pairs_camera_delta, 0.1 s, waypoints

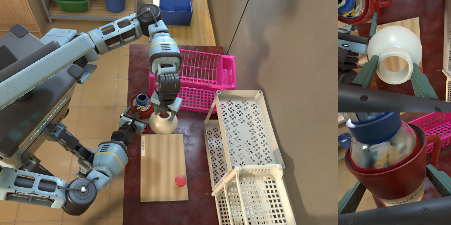R -141 5 1249, 27 -50 82, 93 35 -9, 108. L -19 9 1051, -9 51 86, 93 35 -11, 57. Base. Camera 1211, 9 -52 -85

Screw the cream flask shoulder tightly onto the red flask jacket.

R: position x=+0 y=+0 z=+0 rotation rx=-0.1 ry=+0.1 rz=+0.0 grip=-10 | L: position x=-16 y=-25 z=+3 rotation rx=+0.5 ry=-1.3 rz=-1.7 grip=-10 | base forward=+0 left=+0 turn_left=+0.0
